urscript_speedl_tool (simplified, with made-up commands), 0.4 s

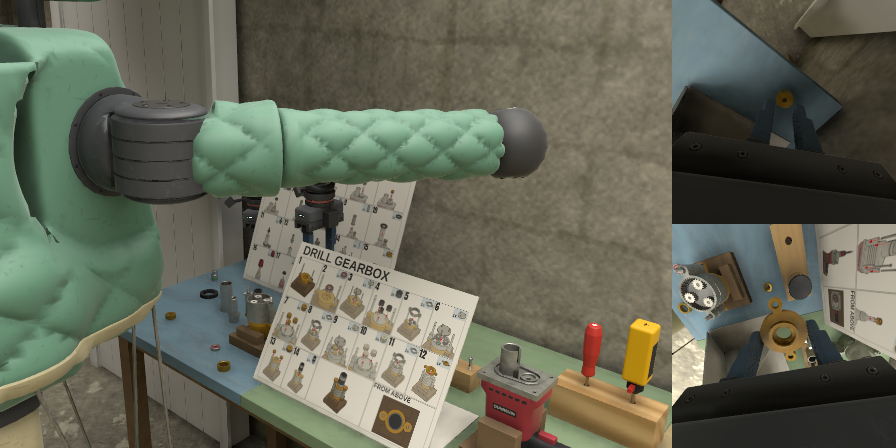R -30 563 1462, 1 100 0, 69 -1 73, 56. L -220 714 1920, 0 100 0, 31 0 95, 25. Base. Camera 762, 0 32 95, 100 -1 0

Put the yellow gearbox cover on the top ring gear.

right: speedl(in_tool([0.107, -0.200, 0.031, 0.00, 0.00, 0.00]), a=5)
right: rq_move(147)
left: speedl(in_tool([0.001, 0.000, 0.000, 0.00, 0.00, 0.00]), a=5)
left: rq_move(198)
set_base([0.000, 0.000, 0.000])
